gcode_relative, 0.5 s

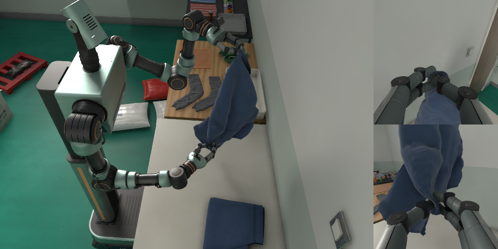R 535 -45 301, 59 81 -6, 81 -59 3, 0, tips 0 -8 146, 12 3 147, -12 4 148. L 609 119 700, 80 -56 -22, -58 -81 -3, 0, tips 0 -2 144, 12 -8 149, -12 -8 142. Base. Camera 462 -852 1336, -4 67 -74, 100 7 1

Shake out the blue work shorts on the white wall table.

T1 G91 G1 X11.6 Y-44.5 Z38.0 A-4.1 B0.6 C-1.4 S0.1
T2 G91 G1 X-7.4 Y23.4 Z-1.5 A2.6 B-0.4 C-1.5 S0.0
